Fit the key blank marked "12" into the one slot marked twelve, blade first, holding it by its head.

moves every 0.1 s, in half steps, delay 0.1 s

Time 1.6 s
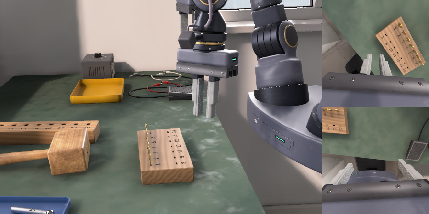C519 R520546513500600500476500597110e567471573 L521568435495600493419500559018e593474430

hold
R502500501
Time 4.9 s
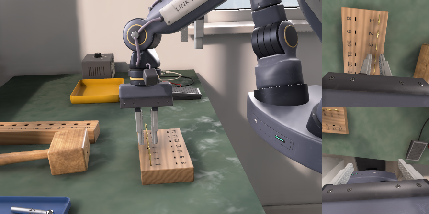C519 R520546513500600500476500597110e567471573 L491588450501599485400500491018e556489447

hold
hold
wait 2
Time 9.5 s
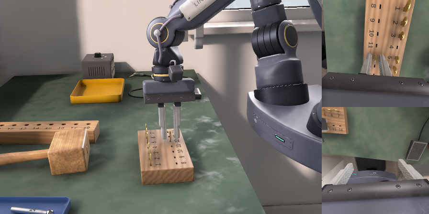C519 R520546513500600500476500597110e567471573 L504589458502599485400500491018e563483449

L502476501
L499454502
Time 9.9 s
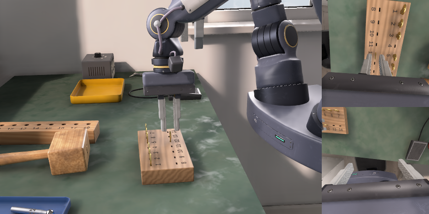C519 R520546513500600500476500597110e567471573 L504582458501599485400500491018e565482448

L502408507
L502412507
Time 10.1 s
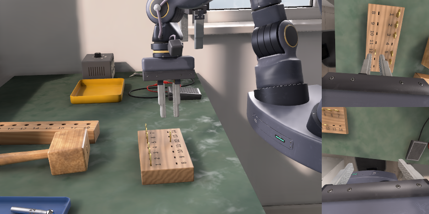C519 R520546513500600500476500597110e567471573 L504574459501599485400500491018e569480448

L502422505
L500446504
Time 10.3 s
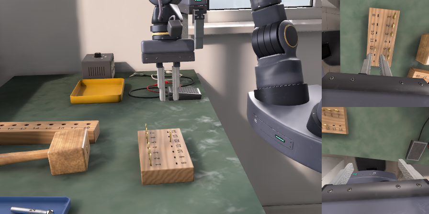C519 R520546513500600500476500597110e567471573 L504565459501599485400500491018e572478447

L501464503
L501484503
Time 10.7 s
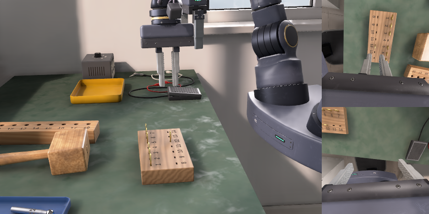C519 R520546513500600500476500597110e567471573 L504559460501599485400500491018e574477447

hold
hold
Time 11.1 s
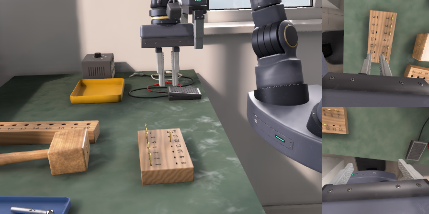C519 R520546513500600500476500597110e567471573 L504559460501599485400500491018e574477447

hold
hold
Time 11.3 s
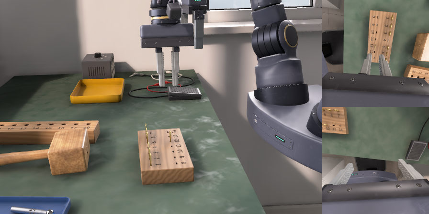C519 R520546513500600500476500597110e567471573 L504559460501599485400500491018e574477447

done
